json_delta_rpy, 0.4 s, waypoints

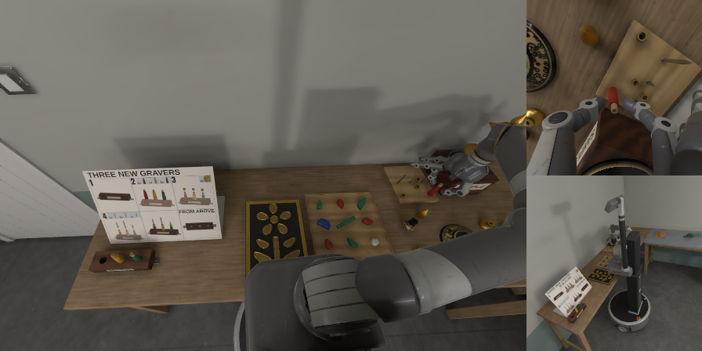R 426 -613 85, 6 2 -100, 92 39 6, 29, tips 0 -27 176, 30 125 157, 0 25 178, -30 125 157. Base. Head -6 54. Camera 13 149 834, 58 -6 -81, -10 -100 0

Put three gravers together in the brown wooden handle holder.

{"arm": {"position": {"x": -0.9, "y": 0.1, "z": -1.7}, "rotation": {"roll": -0.1, "pitch": -0.1, "yaw": 0.0}, "grip": 0.15, "thumb": {"thumb_x": 0.0, "thumb_y": 5.0, "thumb_z": 0.0}, "index": {"index_x": 0.0, "index_y": -0.2, "index_z": -0.2}, "middle": {"middle_x": 0.0, "middle_y": -6.0, "middle_z": 0.0}, "ring": {"ring_x": 0.0, "ring_y": -0.2, "ring_z": -0.2}}, "head": {"pan": -0.1, "tilt": -0.1}}
